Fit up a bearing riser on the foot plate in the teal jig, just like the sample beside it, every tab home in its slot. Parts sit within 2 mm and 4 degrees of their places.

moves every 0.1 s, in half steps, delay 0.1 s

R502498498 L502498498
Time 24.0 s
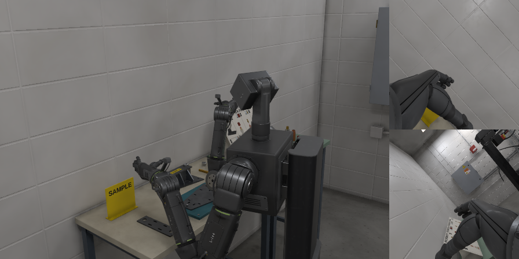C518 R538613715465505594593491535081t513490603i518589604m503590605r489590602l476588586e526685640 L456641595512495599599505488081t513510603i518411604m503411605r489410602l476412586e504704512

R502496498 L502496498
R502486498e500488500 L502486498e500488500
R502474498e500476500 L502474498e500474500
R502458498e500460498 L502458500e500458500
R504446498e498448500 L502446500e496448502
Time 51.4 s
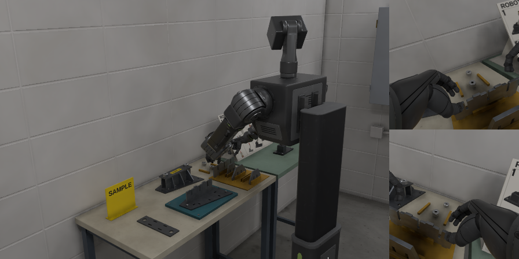C518 R553700764463589472427491568021t512522605i520556606m505556605r491534555l482533550e632641707 L527699734521589541579509439021t513477604i520444605m505444605r492466555l482467550e521641630

L498498494
hold
hold
hold
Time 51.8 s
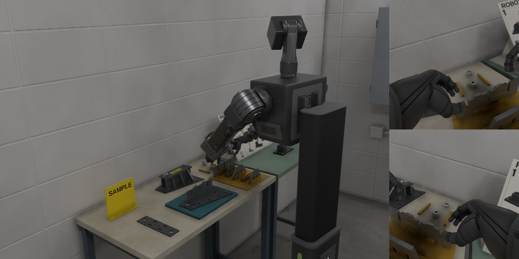C518 R553700764463589472427491568021t512522605i520556606m505556605r491534555l482533550e632641707 L527699734521589541579509439021t513477604i520444605m505444605r492466555l482467550e521641630

R500506498 L500508496
R498518498 L500518498e508494512
R498532496 L500532498e515490519
R500540496t500505500i500496500m500498500 L500540498t500498501i500503500m500503500e517486523
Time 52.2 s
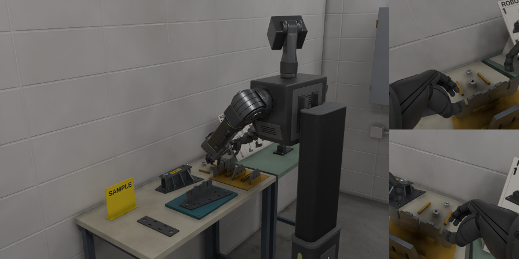C518 R552702764463589472427491568021t512522605i520556606m505556605r491534555l482533550e630641706 L527702734521589541579509439021t513477604i520444605m505444605r492466555l482467550e522641631

R500534496t500507500i500494500m500495500 L498534496t500496500i500505500m500505500e517488521
R500524496i500494500 L498522496i500505500e513490518
R500512496t500506500i500493500m500495500 L500510496t500495500i500506500m500505500e509490514
Rt500505500i500493500m500495500 L500504496i500506500m500505500e504492510
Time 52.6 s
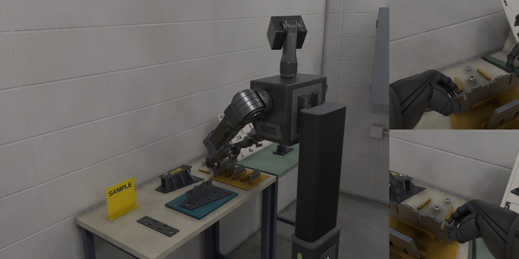C518 R552707764463589472427491568009t512529605i520550606m505551605r491534555l482533550e626642706 L527707734521589541579509439012t513474604i520449606m505449605r492466555l482467550e523639633

Rt500505500i500493500m500495500 Lt500496500i500506500m500505500
Rt500504500m500495500 Lt500496500i500506500m500505500
Rt500501499i499498499m500495500 Lt500495500m500505500
Ri499499499m500495500 L500500496t500499500i500502499
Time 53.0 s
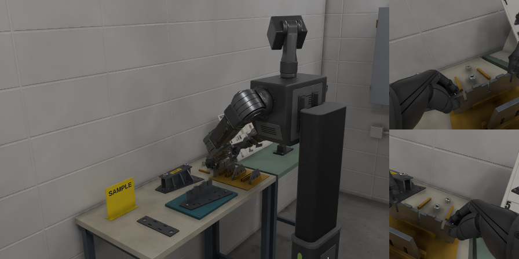C518 R552707764463589472427491568003t512530606i521545607m505546606r491534555l482533550e626642706 L526707734521589541579509439004t513470605i520455606m505454606r492466555l482467550e523639634

R500500498t501510497i498493498m500498499 Lt501493498i499505498m500502498
Rt502518494i498492497m500497497r500500498l500500498 Lt501486495i498507497m500504497r500500498l501500498
R500494498t502523492i498490497m499495496 L500494498t502482493i498508497m500506496
R500488496m499494496r500500498 L500488498r500500497
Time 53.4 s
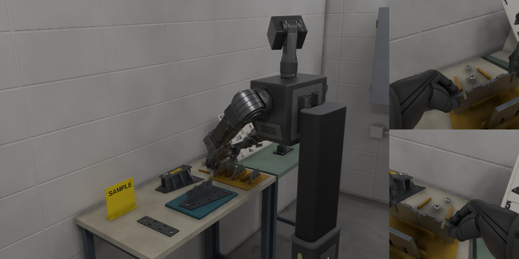C518 R552708764463589472427491568001t513531605i520545606m505546605r491534554l482533549e626642706 L526708734521589541579509439002t513469604i520455606m506455605r492466554l482467548e523639634

R500476496t502520492i497488495r500500498l501500498 L500476498i497511496m499508496l500500498
R502464496r500500498 L500464496r500500498
R500454494i497490496r500500498l501500498 L500456494i497510496r500500498l500500498
R502452494 L500454494
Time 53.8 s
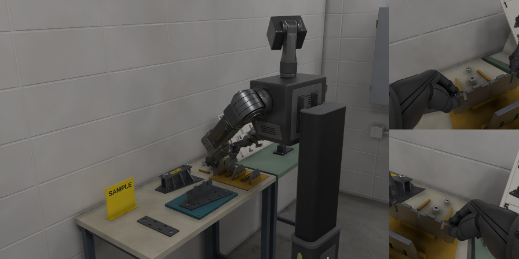C518 R552704764463589472428491568001t512531605i521543606m505545604r492534551l483533547e630642706 L527703734521589541579509439001t513469604i520456606m505455605r492467552l482467546e520638633

R500456496r500500498l500500498 L500458494t502483493r500500498l501499498
R502466498 L500466496
R500478496 Lt502482493i498508497r500500498l500499498
Rr500501498l500501498
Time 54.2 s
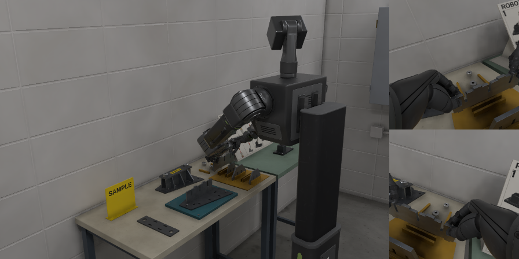C518 R552698764463589472428491568001t512531605i522543606m505545604r492534550l482533545e633640707 L526698734521589541579509439001t512470604i519456606m505455605r492467550l482466544e517637632

R502492496
Lr500499499l500499499
hold
Rr500501499l500501499
R500490496 L500490494
R500480492 L498482492r500499499
